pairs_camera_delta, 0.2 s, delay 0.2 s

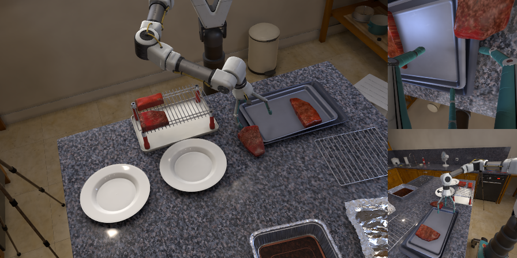R 254 -70 1707, 35 54 76, -91 1 41, 145, tips 0 -80 199, 68 39 200, -69 40 199. Base. Camera 1258, -7 -68 -73

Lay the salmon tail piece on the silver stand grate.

position x=-7 y=-11 z=-21 rotation rx=-1.4 ry=-4.1 rz=-0.5 grip=-11 thumb thumb_x=+0 thumb_y=+9 thumb_z=+0 index index_x=-6 index_y=-3 index_z=+0 middle middle_x=+8 middle_y=-4 middle_z=+0 | base forward=+0 left=+0 turn_left=+0.0
